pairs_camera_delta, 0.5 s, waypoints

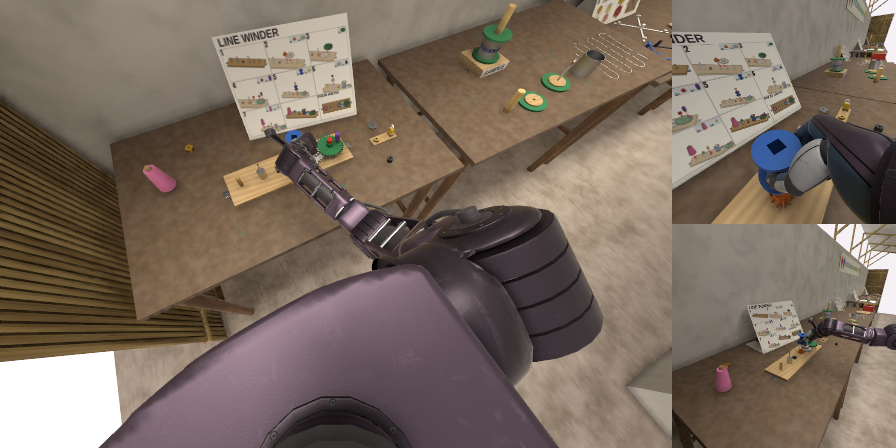R -123 -249 731, -47 -16 87, 72 -63 28, 16, tips 12 19 104, 13 57 105, 6 38 53, -9 36 47, -18 35 43. Base. Head -30 66. Camera 670, 0 -41 -91

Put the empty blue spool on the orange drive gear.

position x=+0 y=+6 z=+13 rotation rx=-0.2 ry=-0.2 rz=-0.1 grip=-16 thumb thumb_x=+2 thumb_y=+18 thumb_z=-5 index index_x=+3 index_y=-18 index_z=-6 middle middle_x=+0 middle_y=-1 middle_z=+0 ring ring_x=+0 ring_y=-1 ring_z=+1 little little_x=+0 little_y=+0 little_z=+0 | base forward=+0 left=+0 turn_left=+0.0
